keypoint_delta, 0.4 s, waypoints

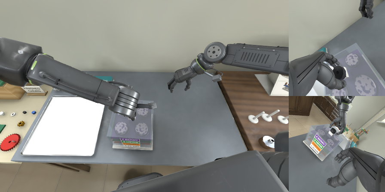R 156 443 367, 0 100 0, -100 0 -5, 54, tips 12 6 105, 20 72 106, 5 72 106, -9 34 56, -18 32 50. L -52 462 256, 4 99 -14, 20 -15 -97, 45, tips 13 -10 105, 20 -68 106, 5 -68 106, -8 -34 56, -18 -33 50. Base. Camera 655, 0 80 60, 100 0 0

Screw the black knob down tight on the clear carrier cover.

R499500500505500501496500500t500500500i500500500m500500500r500500500l500500500 L490500493554501543482499486t501500500i499499500m500500500r500500500l500500500 B500500500
